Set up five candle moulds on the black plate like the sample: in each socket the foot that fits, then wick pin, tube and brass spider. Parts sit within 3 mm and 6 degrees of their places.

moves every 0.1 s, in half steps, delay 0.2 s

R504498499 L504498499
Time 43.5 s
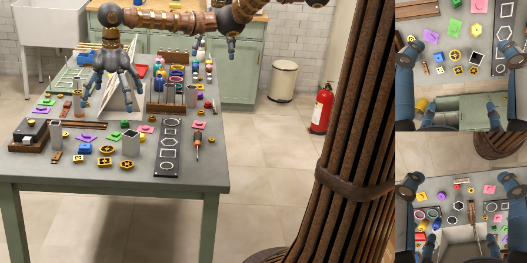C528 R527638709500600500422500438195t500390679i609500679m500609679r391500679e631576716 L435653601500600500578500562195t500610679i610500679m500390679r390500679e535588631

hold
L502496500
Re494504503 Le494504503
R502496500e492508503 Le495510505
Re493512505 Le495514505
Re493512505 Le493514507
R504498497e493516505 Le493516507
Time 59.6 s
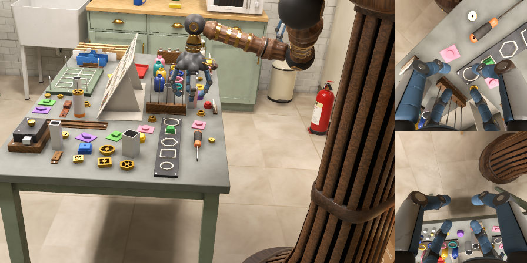C528 R612635727500600500422500438069t500455679i544500679m500544679r456500679e715577731 L507670671499600500516500401069t500545679i545500679m500456679r456500679e606618645

L541488595500486500500e521438529
L533492598502486500500e507456521
L525496599502484500500
L519500600502484500500
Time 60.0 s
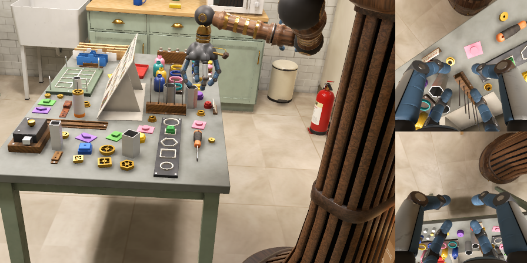C528 R612635727500600500422500438069t500455679i544500679m500544679r456500679e715577731 L515668690500600499526499403069t500545679i545500679m500456679r455500679e611605651

L511506601502486502500
L505512602502486502500e458472527
L499520599502486500500e443486523
L494528596504486499500
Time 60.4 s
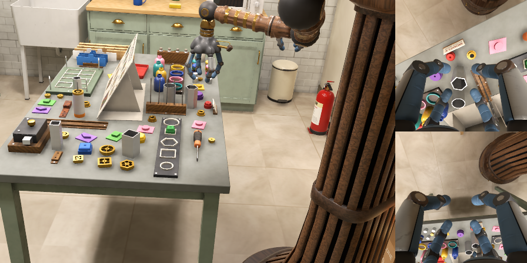C528 R612635727500600500422500438069t500455679i544500679m500544679r456500679e715577731 L518670713500600499538499407069t500545679i545500679m500456679r455500679e605598656

L489546587504486499500
L486560579504488499500
L487578561504490499500
L490586542504494499500
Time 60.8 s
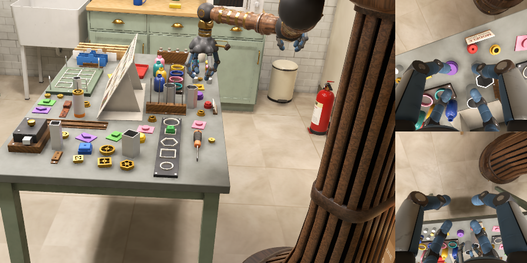C528 R612635727500600500422500438069t500455679i544500679m500544679r456500679e715577731 L516679733500600498547498412069t500545679i545500679m500456679r455500679e589597660

L493576519
L496558503e463516494
L499532496
hold
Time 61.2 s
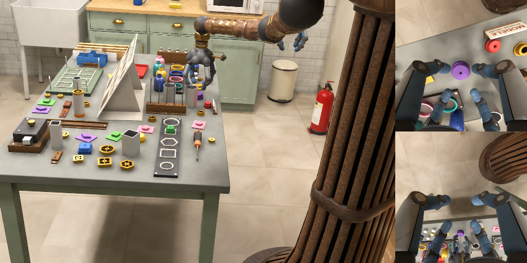C528 R612635727500600500422500438069t500455679i544500679m500544679r456500679e715577731 L514696740500600499549499413069t500545679i545500679m500456679r455500679e576601659

L499500494
hold
hold
hold
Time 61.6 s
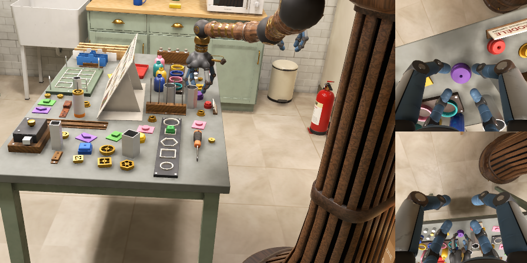C528 R612635727500600500422500438069t500455679i544500679m500544679r456500679e715577731 L514697740500600500549500413069t500545679i545500679m500456679r455500679e576602659

hold
L499496496
hold
hold
L499498496
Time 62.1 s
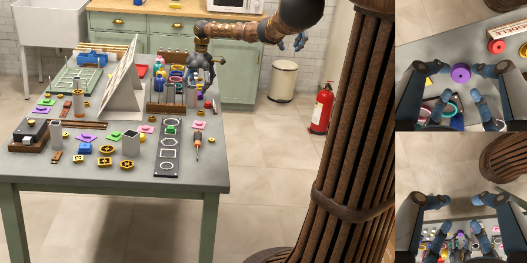C528 R612635727500600500422500438069t500455679i544500679m500544679r456500679e715577731 L514697740500600500549500413069t500545679i545500679m500456679r455500679e576602659

hold
L499506496500498500500
L499518496
L499528496
L501532496
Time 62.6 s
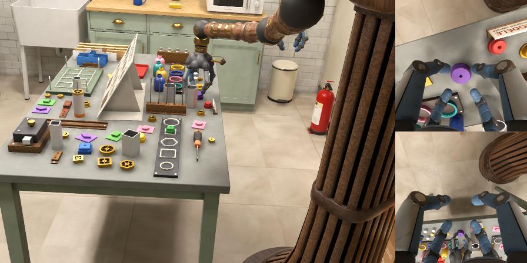C528 R612635727500600500422500438069t500455679i544500679m500544679r456500679e715577731 L514700740500600499550500413069t500545679i545500679m500456679r455500679e575602659

L499530496
L499520496
L501510496
hold
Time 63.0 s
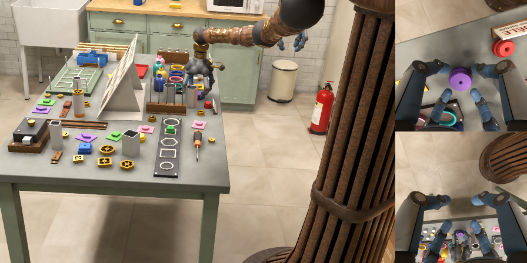C528 R612635727500600500422500438069t500455679i544500679m500544679r456500679e715577731 L514705740500600499550499413069t500545679i545500679m500456679r455500679e571605657

hold
hold
L499498496
Lt500497500i497500500m500503500r503500500
Lt500491500i491500500m500508500r509500500
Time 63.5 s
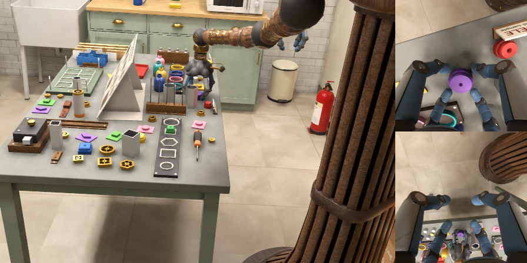C528 R612635727500600500422500438069t500455679i544500679m500544679r456500679e715577731 L514706740500600500550500413069t500545679i545500679m500456679r455500679e571605657

Lt500494500i495500500m500505500r505500500
Lt500495498i493500498m500507498r507500498
Lt500498500i498500500m500502500r503500500
Lt500495500i496500500m500504500r505500500
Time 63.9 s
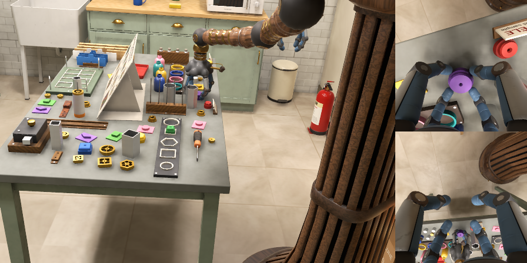C528 R612635727500600500422500438069t500455679i544500679m500544679r456500679e715577731 L514706740500600500550500413057t500538679i539500679m500461679r461500679e571605657

Lt500497501i497500501
Lt500501500i496500500m500504500
Lt500496498i493500497m500507497r507500497
Lt500490495i486500493m500514494r515500493
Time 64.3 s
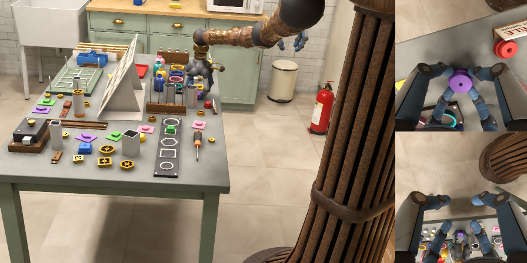C528 R612635727500600500422500438069t500455679i544500679m500544679r456500679e715577731 L514706740500600500550500413052t500536679i535500679m500464679r465500679e571605657

L499494496t500485493i480499490m500519491r521500490
L501474496
L501448494
L498420488t500487495i482501492e532470511
L495400481e540464512
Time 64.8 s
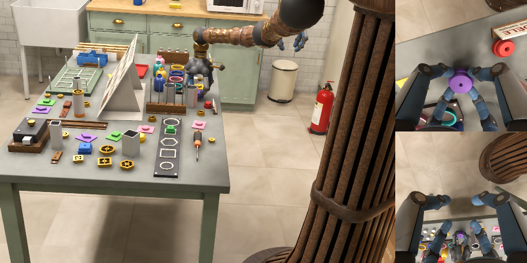C528 R612635727500600500422500438069t500455679i544500679m500544679r456500679e715577731 L514701740500600500550500413048t500533678i534500678m499466678r466500678e575604658

L491396469500500500500e540466512
L485400456e536470509
L477410441e529476506
L473420429e527482502
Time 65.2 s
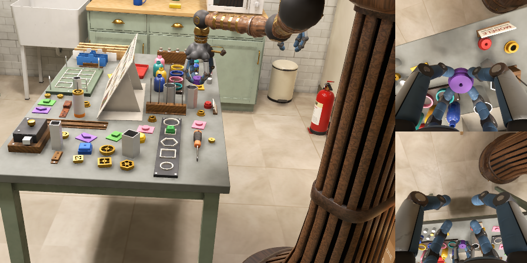C528 R612635727500600500422500438069t500455679i544500679m500544679r456500679e715577731 L511677732500600501550501413048t500533678i534500678m499466678r466500678e587597660

L469436418e522492499
L466446410e516498498
L463460402e508504497
L460470399e501508496
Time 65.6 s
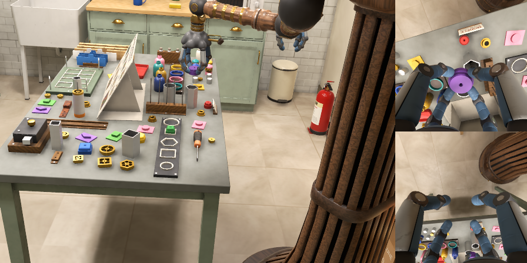C528 R612635727500600500422500438069t500455679i544500679m500544679r456500679e715577731 L506665717500600501550501413048t500533678i534500678m499466678r466500678e594595660

L460482397e497514494
L460492395e491518495
L460502395e487524494
L460510397e483528493
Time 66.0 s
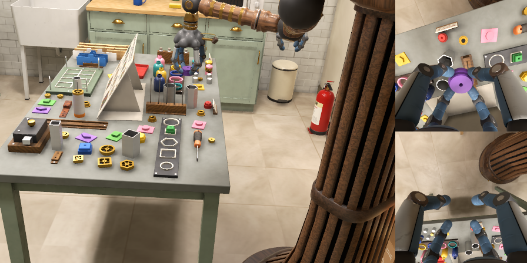C528 R612635727500600500422500438069t500455679i544500679m500544679r456500679e715577731 L498660696500600501550501413048t500533678i534500678m499466678r466500678e595598658

L461526401e480534489
L464544406e478540485
L469564418e479544481
L476580433e483548478
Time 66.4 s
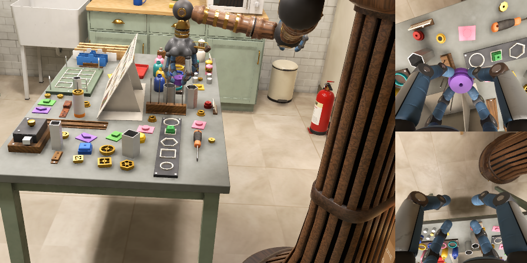C528 R612635727500600500422500438069t500455679i544500679m500544679r456500679e715577731 L489668673500600501550501413048t500533678i534500678m499466678r466500678e592605656

L483590454t500487494i482501492m502518492e486548476
L490594471e490544475
L496580484e493534481
L499558490e496524486
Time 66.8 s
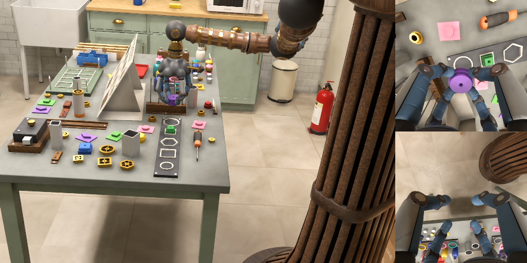C528 R612635727500600500422500438069t500455679i544500679m500544679r456500679e715577731 L486688664500600500550500413048t500533678i534500678m500466678r466500678e589615651

L499530496
hold
hold
hold
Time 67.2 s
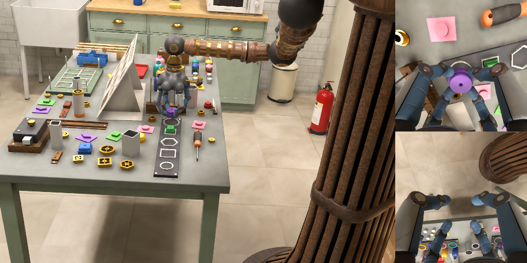C528 R612635727500600500422500438069t500455679i544500679m500544679r456500679e715577731 L486694664500600500550500413048t500533678i534500678m500466678r466500678e589619649

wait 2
L502498498
Lm500519492
hold
L500498498
hold
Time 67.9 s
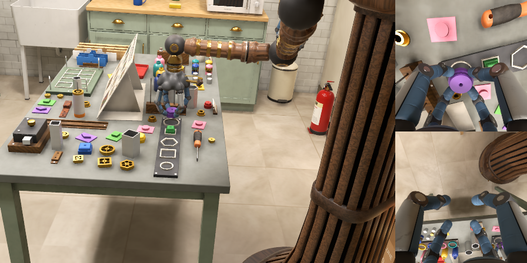C528 R612635727500600500422500438069t500455679i544500679m500544679r456500679e715577731 L486693664500600500550500413048t500533678i534500678m500466678r466500678e589619649

L500502498
L498514498
L497526496
L497530496
L497526496
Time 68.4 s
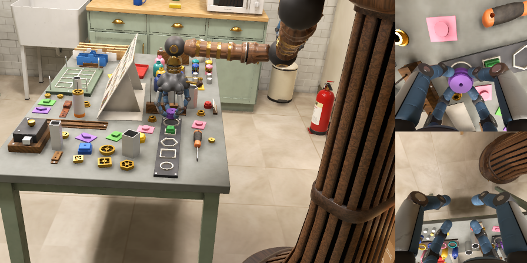C528 R612635727500600500422500438069t500455679i544500679m500544679r456500679e715577731 L486697664500600500550500413048t500533678i534500678m500466678r466500678e588620648

L499520496
L500512498
L500510498
L500508498
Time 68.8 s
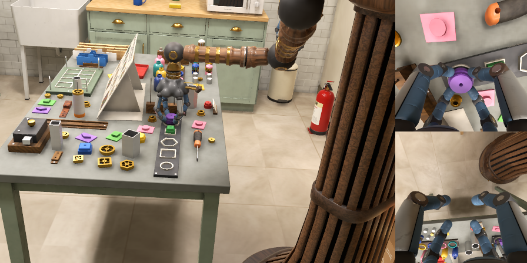C528 R612635727500600500422500438069t500455679i544500679m500544679r456500679e715577731 L485702664500600500550500413048t500533678i534500678m500466678r466500678e588622646

L499506496
hold
hold
L500500498t500493497i491501496m500510496r510500496
L502498498t500501500i499500500m500501500r501500500
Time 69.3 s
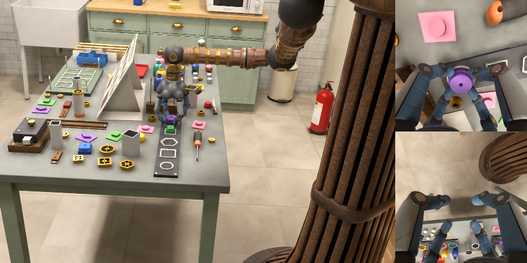C528 R612635727500600500422500438069t500455679i544500679m500544679r456500679e715577731 L485703664500600500550500413049t500534678i535501678m500466678r466500678e588623646

Li501500500m500499500r499500500
L500494498t500501500i501500500m500498500r499500500
L499474496t500502500i502500500m500498500r498500500e500484510
L497450494t500502500i502500500m500498500r498500500e498476516
L486424486500498500500t500508500i507500500m500493500r492500500e489472522
L470412474i507500500e475470524
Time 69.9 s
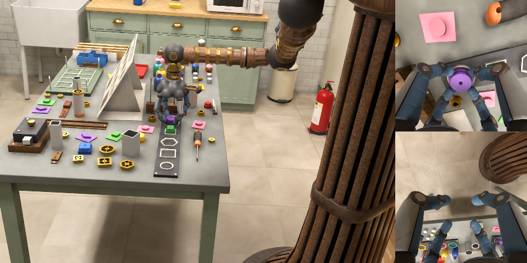C528 R612635727500600500422500438069t500455679i544500679m500544679r456500679e715577731 L485697664500600500550500413054t500537679i537501679m500463678r464500679e588620648

L451420459r494500500e453474521
L433438447500498500500t500502500m500497500e434482516
L422460437500496500500e421488512
L415476434i501499500r499500500e414494505
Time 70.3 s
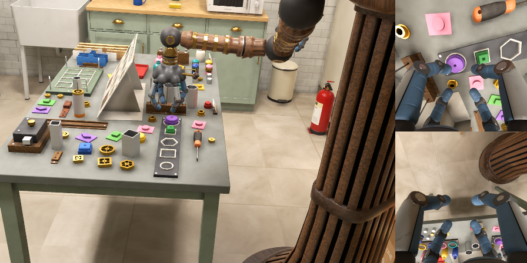C528 R612635727500600500422500438069t500455679i544500679m500544679r456500679e715577731 L478682657499600500551500414067t500543679i543501679m500457678r457500679e580615652

L415490432500498500500e409498498
L415498430500496500500e410500491
L417508430e411502485
L417512432500498502500e412504481
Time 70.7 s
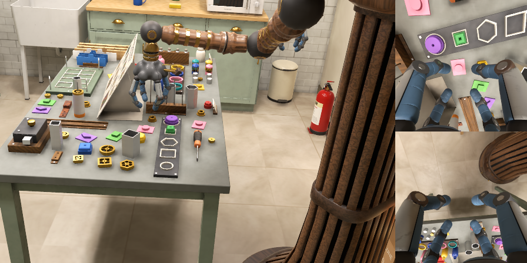C528 R612635727500600500422500438069t500455679i544500679m500544679r456500679e715577731 L459677643500600500553500415068t500544679i544500679m500456678r456500679e560614652

L415516432500498502500e411504475
L415518432500496502500e411502471
L417522434e412500467
L417522434500498502500e414498465
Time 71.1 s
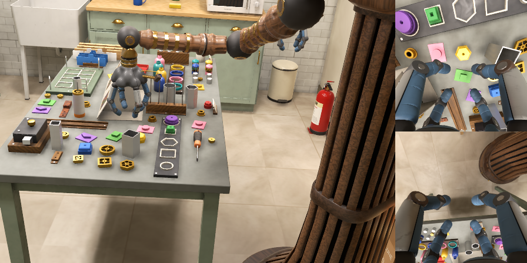C528 R612635727500600500422500438069t500455679i544500679m500544679r456500679e715577731 L441680628501600500555500416069t500544679i545500679m500456678r456500679e540614646

L417524434500496502500e415498458
L417528436e416496454
L420534437e420498449
L426538440500498502500e425500445
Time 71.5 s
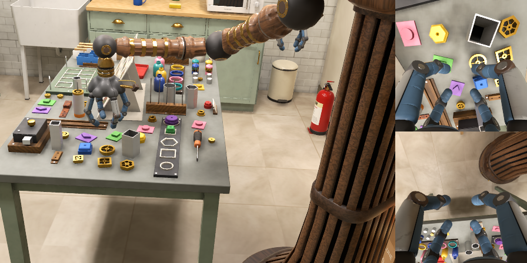C528 R612635727500600500422500438069t500455679i544500679m500544679r456500679e716577731 L421687612501600500557499418069t500544679i545500679m500456678r456500679e521613637

L449542457e449504455
L470540476501498504500
L489526492
hold
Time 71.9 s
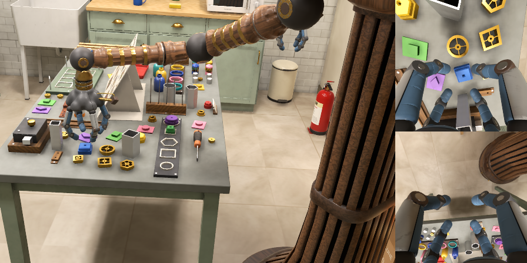C528 R612635727500600500422500438069t500455679i544500679m500544679r456500679e716577731 L409695603501600500557499418069t500544679i545500679m500456678r456500679e509614627

hold
hold
hold
hold
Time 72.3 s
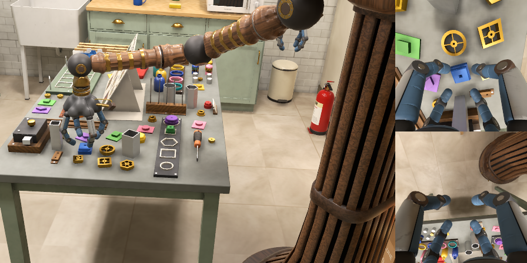C528 R612635727500600500422500438069t500455679i544500679m500544679r456500679e715577731 L408697603500600500558500418069t500544679i545500679m500456678r456500679e509615626

L500512498
L500524498
L500532498
L502534500
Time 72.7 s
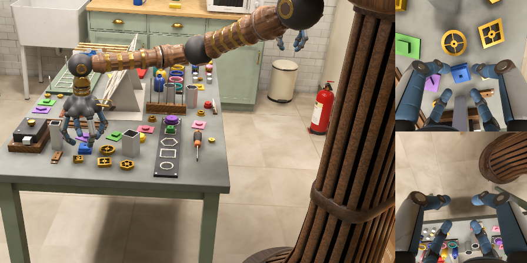C528 R612635727500600500422500438069t500455679i544500679m500544679r456500679e715577731 L408699603500600500558500418069t500544679i545500679m500456678r456500679e509616625

L502528498
L500516498
L502506498
L502502498
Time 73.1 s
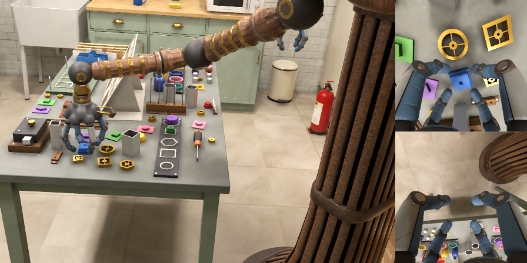C528 R612635727500600500422500438069t500455679i544500679m500544679r456500679e715577731 L408705603500600500558500418069t500544679i545500679m500456678r456500679e509618623

hold
hold
Lt500498500i498500500m500502500r502500500
Lt500492500i492500500m500507500r508500500
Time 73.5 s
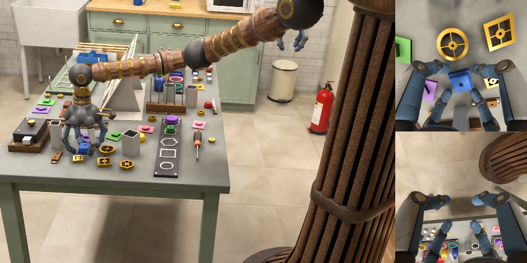C528 R612635727500600500422500438069t500455679i544500679m500544679r456500679e715577731 L408706603500600500558500418068t500544679i544500679m500456678r456500679e509618623

Lt500489500i489500500m500511500r512500500
Lt500489500i488500500m500511500r512500500
Li489500500m500511500r511500500
Lt500500499i499500499m500501499r501500499
Lt500495497i492500496m500508496r508500496
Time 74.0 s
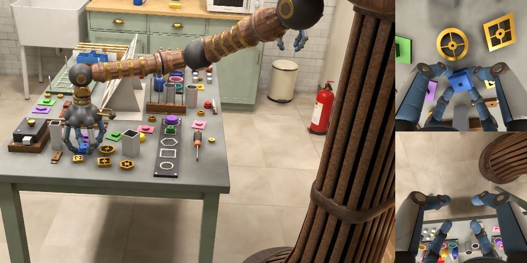C528 R612635727500600500422500438069t500455679i544500679m500544679r456500679e715577731 L408706603500600500558500418049t500533679i535500680m500465680r466500680e509618623

Lt500489494i484500491m500515491r516500491
L502494498t500486494i480500490m501520491r520500490
L502476498i481501491m501518492e495486509
L506452497r519499491
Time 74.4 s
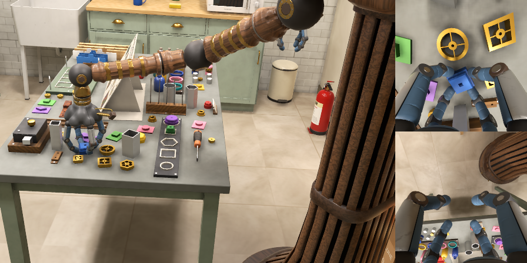C528 R612635727500600500422500438069t500455679i544500679m500544679r456500679e715577731 L408706603500600500558500418046t500532678i533499678m499467677r467501678e509618623

L518428497500502500500
L534412497500504500500
L554414496500508498500e539486541
L572426495500510498500e551494543
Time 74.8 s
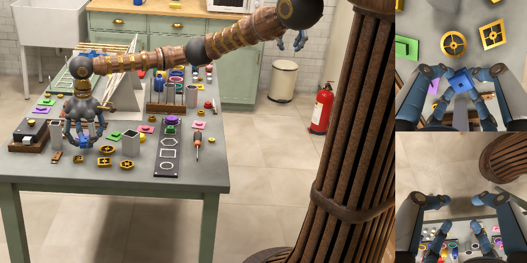C528 R612635727500600500422500438069t500455679i544500679m500544679r456500679e715577731 L412692603499600500557501418045t500532678i533499678m499467677r468501678e513615629

L588444495500512498500e565508539
L598460493500514498500e574518531
L602474493500514498500e579524525
L604484492499514496500e580528518
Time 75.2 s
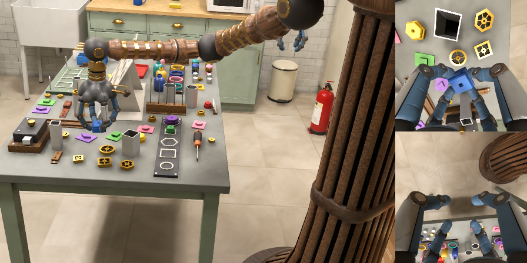C528 R612635727500600500422500438069t500455679i544500679m500544679r456500679e715577731 L430679602498600501549501413045t500532678i533499678m499467677r468501678e528617639

L604492492499514496500e579512527
L604496492499514496500e580496532
L604502494500514498500i482503491m502517492r519498491e582484536
L606510492497516496500e584482532
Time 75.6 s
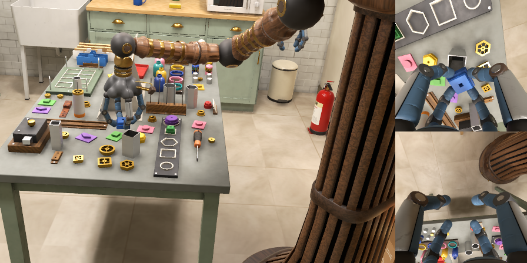C528 R612635727500600500422500438069t500455679i544500679m500544679r456500679e715577731 L449676601498600501541501409045t500532678i533499678m499467677r468501678e546620645

L606518492497516496500e590498517
L600528491499514496500e593516500
L588546491500512498500e587524489
L572562493500510498500e577524486
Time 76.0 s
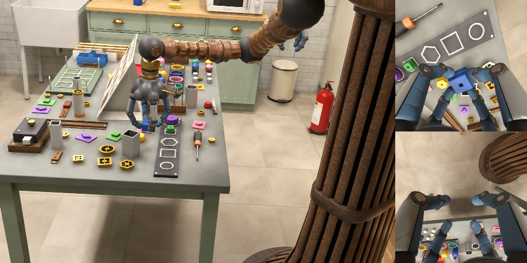C528 R612635727500600500422500438069t500455679i544500679m500544679r456500679e715577731 L472679601499600500530501405045t500532678i533500678m500467677r468500678e567620649

L544562495
L517552495
L504530497
L502510498
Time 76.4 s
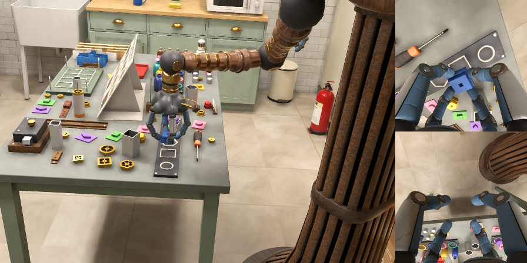C528 R612635727500600500422500438069t500455679i544500679m500544679r456500679e715577731 L485692600499600500525501403045t500532678i533500678m500467677r468500678e579624646

hold
hold
L499514496500494500500
L497530494500490500500
